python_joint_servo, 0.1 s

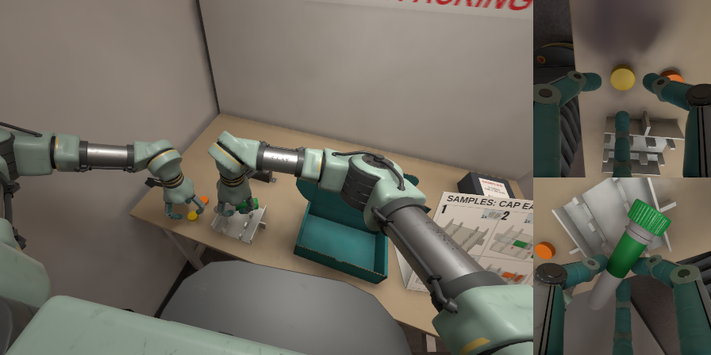R joints 73 -10 -88 82 -143 106 33, 416 174 120, 3 8 -100, -91 -41 -5, 25, tips 0 -26 147, 16 10 145, -14 10 145. L joints 86 60 -117 109 -123 73 60, 420 344 58, 0 0 -100, 89 46 0, 51, tips 0 34 146, 29 -16 146, -29 -16 146. Torso joints 435. Base. Camera 102 18 666, 63 12 -77, 19 -98 0
right.servo_j([1.273, -0.169, -1.538, 1.425, -2.491, 1.852, 0.573])
right.gripper.move(0.025)
right.move_thumb(0.000, -0.026, 0.147)
right.move_index(0.016, 0.010, 0.145)
right.move_middle(-0.014, 0.010, 0.145)
left.servo_j([1.503, 1.043, -2.042, 1.906, -2.154, 1.275, 1.052])
left.gripper.move(0.051)
left.move_thumb(0.000, 0.034, 0.146)
left.move_index(0.029, -0.016, 0.146)
left.move_middle(-0.029, -0.016, 0.146)
torso.move(0.435)
base.move(0.000, 0.000, 0.000)

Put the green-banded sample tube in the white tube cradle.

right.servo_j([1.258, -0.256, -1.579, 1.329, -2.506, 1.916, 1.007])
right.gripper.move(0.010)
right.move_thumb(0.000, -0.012, 0.141)
right.move_index(0.017, 0.002, 0.143)
right.move_middle(-0.013, 0.001, 0.142)
left.servo_j([1.506, 1.043, -2.043, 1.907, -2.155, 1.280, 1.052])
torso.move(0.434)
